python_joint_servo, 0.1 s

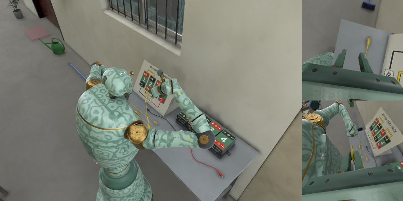R joints 115 55 -62 133 -71 72 -21, 296 -61 460, 0 77 -64, 100 -1 -1, 13. L joints 78 65 -94 143 114 -138 -137, 299 323 110, 1 42 -91, 100 0 1, 39. Torso joints 302. Base. Camera -256 -770 1265, 43 57 -70, 78 -63 -3
right.servo_j([2.015, 0.951, -1.086, 2.318, -1.239, 1.262, -0.374])
right.gripper.move(0.013)
left.servo_j([1.364, 1.131, -1.648, 2.501, 1.992, -2.412, -2.395])
left.gripper.move(0.039)
torso.move(0.302)
base.move(0.000, 0.000, 0.000)

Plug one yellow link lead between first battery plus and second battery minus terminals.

right.gripper.move(0.000)
